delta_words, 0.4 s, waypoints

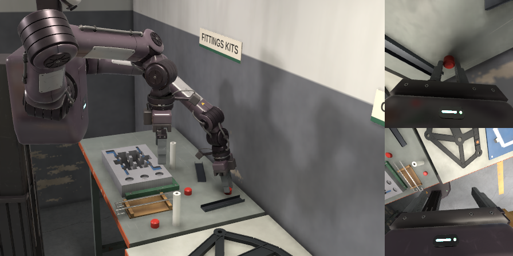R -69 472 1030, 0 100 0, 12 0 -99, 110. L 164 804 1428, 24 97 -10, 37 0 93, 29. Base. Camera 1630, 1 37 93, 100 -3 0

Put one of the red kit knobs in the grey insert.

R right 0 tipaway 0 L left 5 up 16 away 3 tipaway 0 close 9 B500500500
